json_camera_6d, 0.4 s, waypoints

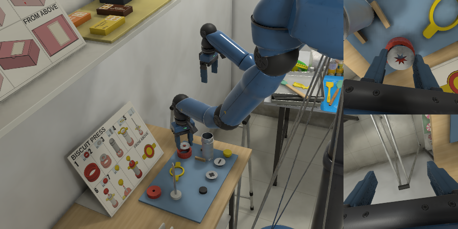R 182 -190 1818, 8 82 57, -53 52 -67, 94. L 57 134 1706, 8 82 57, -93 26 -25, 49. Base. Camera 1165, -8 -82 -57
{"right": {"position": [0.182, -0.190, 1.818], "rotation": [0.843, 0.251, -0.476, -0.532, 0.518, -0.669], "gripper": 0.094}, "left": {"position": [0.057, 0.134, 1.706], "rotation": [0.350, 0.510, -0.785, -0.934, 0.258, -0.249], "gripper": 0.049}, "base": [0.000, 0.000, 0.000]}

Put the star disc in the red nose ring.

{"right": {"position": [0.182, -0.189, 1.818], "rotation": [0.843, 0.251, -0.476, -0.532, 0.518, -0.670], "gripper": 0.094}, "left": {"position": [0.054, 0.133, 1.718], "rotation": [0.345, 0.516, -0.784, -0.935, 0.257, -0.243], "gripper": 0.041}, "base": [0.000, 0.000, 0.000]}
